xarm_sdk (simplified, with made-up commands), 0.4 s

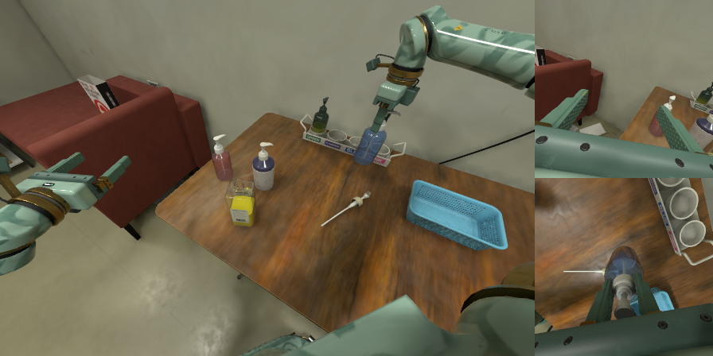R 509 -489 249, 0 0 -100, 40 -91 0, 30. L 592 212 261, 90 -41 -13, -42 -91 -2, 100. Base. Head -20 48. Camera 166 -28 557, 63 -23 -74, -34 -94 0
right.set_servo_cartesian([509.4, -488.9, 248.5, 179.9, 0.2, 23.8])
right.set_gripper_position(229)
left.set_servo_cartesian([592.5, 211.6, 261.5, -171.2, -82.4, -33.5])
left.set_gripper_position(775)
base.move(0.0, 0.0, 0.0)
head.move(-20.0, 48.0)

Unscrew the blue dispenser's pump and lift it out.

right.set_servo_cartesian([510.2, -488.2, 248.6, 179.8, 0.3, 23.8])
right.set_gripper_position(183)
left.set_servo_cartesian([593.0, 212.0, 261.1, -171.7, -82.4, -33.0])
base.move(-55.5, -38.7, -2.4)
head.move(-19.9, 47.9)
